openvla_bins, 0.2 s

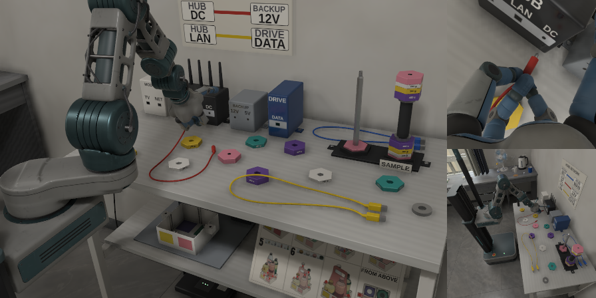R -84 -86 1439, 23 39 89, 82 41 -40, 0, tips 0 -8 156, 116 0 143, 0 6 157, 10 0 139. Base. Camera 1442, -7 -88 -47

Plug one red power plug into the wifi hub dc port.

133 127 141 129 129 129 0 128 128 128 128 128 128 128 128 128 128 128 128 128 128 128
